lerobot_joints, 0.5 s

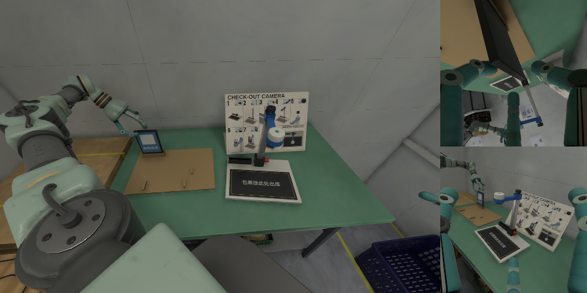R joints 45 36 -12 86 -79 91 -152, 536 -174 347, 8 99 9, 94 -4 -35, 142, tips 0 -82 147, 71 41 147, -71 41 147. L joints 87 94 -89 46 -87 110 -39, 310 711 183, 43 -42 -80, 70 71 0, 51, tips 0 34 146, 28 -16 145, -29 -17 145. Torso joints 355. Base. Head 41 41. Camera 88 57 597, 57 49 -66, 65 -76 0
{"right_j1.pos": 45.1, "right_j2.pos": 35.9, "right_j3.pos": -11.5, "right_j4.pos": 86.1, "right_j5.pos": -78.6, "right_j6.pos": 91.4, "right_j7.pos": -152.0, "right_grip.pos": 100, "right_thumb_x.pos": 0.0, "right_thumb_y.pos": -81.9, "right_thumb_z.pos": 146.7, "right_index_x.pos": 70.7, "right_index_y.pos": 40.8, "right_index_z.pos": 146.7, "right_middle_x.pos": -70.7, "right_middle_y.pos": 40.8, "right_middle_z.pos": 146.7, "left_j1.pos": 87.1, "left_j2.pos": 94.3, "left_j3.pos": -89.1, "left_j4.pos": 46.2, "left_j5.pos": -86.9, "left_j6.pos": 110.2, "left_j7.pos": -39.0, "left_grip.pos": 36, "left_thumb_x.pos": 0.0, "left_thumb_y.pos": 34.2, "left_thumb_z.pos": 145.7, "left_index_x.pos": 28.2, "left_index_y.pos": -16.1, "left_index_z.pos": 145.4, "left_middle_x.pos": -28.7, "left_middle_y.pos": -16.8, "left_middle_z.pos": 145.3, "t1.pos": 354.5, "forward.pos": 0.0, "left.pos": 0.0, "turn_left.pos": 0.0, "pan.pos": 40.8, "tilt.pos": 41.2}

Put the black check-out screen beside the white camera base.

{"right_j1.pos": 45.1, "right_j2.pos": 35.9, "right_j3.pos": -11.5, "right_j4.pos": 86.1, "right_j5.pos": -78.6, "right_j6.pos": 91.4, "right_j7.pos": -152.0, "right_grip.pos": 100, "right_thumb_x.pos": 0.0, "right_thumb_y.pos": -81.8, "right_thumb_z.pos": 146.7, "right_index_x.pos": 70.7, "right_index_y.pos": 40.8, "right_index_z.pos": 146.8, "right_middle_x.pos": -70.7, "right_middle_y.pos": 40.8, "right_middle_z.pos": 146.8, "left_j1.pos": 83.3, "left_j2.pos": 93.8, "left_j3.pos": -95.8, "left_j4.pos": 46.1, "left_j5.pos": -75.8, "left_j6.pos": 102.2, "left_j7.pos": -39.8, "left_grip.pos": 38, "left_thumb_x.pos": 0.0, "left_thumb_y.pos": 35.2, "left_thumb_z.pos": 146.7, "left_index_x.pos": 30.2, "left_index_y.pos": -17.1, "left_index_z.pos": 146.4, "left_middle_x.pos": -30.7, "left_middle_y.pos": -17.8, "left_middle_z.pos": 146.3, "t1.pos": 354.5, "forward.pos": 0.1, "left.pos": 0.1, "turn_left.pos": 0.0, "pan.pos": 40.7, "tilt.pos": 41.2}
